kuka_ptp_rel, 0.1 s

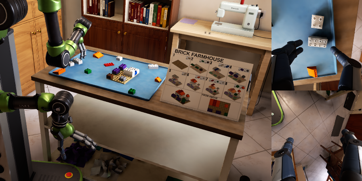R joints 1 -33 129 0 -105 0, 307 -227 2, 52 -2 -86, 86 -3 52, 126, tips 0 -75 146, 12 74 147, -12 74 147. L joints 78 1 111 -35 -92 -123, 106 634 64, 0 0 -100, -79 62 0, 75, tips 0 47 145, 12 -45 147, -12 -45 147. Torso joints 604. Base. Camera 540 -1130 817, -2 87 -49, 100 6 7

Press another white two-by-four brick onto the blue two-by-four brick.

L: PTP_REL {A1 0.15, A2 -0.23, A3 -1.02, A4 0.03, A5 1.11, A6 0.60}
L: GRIP(74.9)
